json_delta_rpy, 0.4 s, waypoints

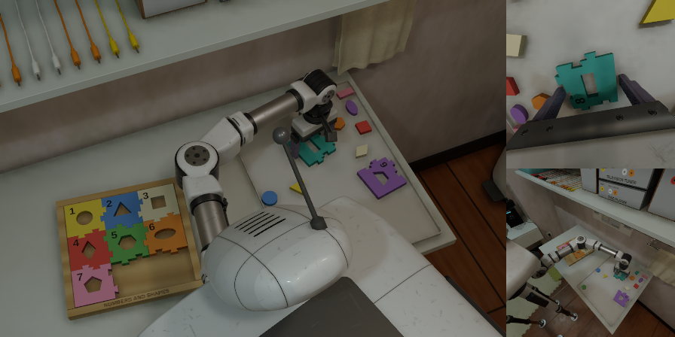R 609 -487 21, 1 -1 -100, 2 100 -1, 100. Base. Camera -118 264 1426, 45 -34 -83, -60 -80 1

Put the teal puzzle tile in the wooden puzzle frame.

{"arm": {"position": {"x": 0.0, "y": 0.0, "z": -0.1}, "grip": 0.84}, "base": {"forward": -0.1, "left": 0.0, "turn_left": 0.0}}
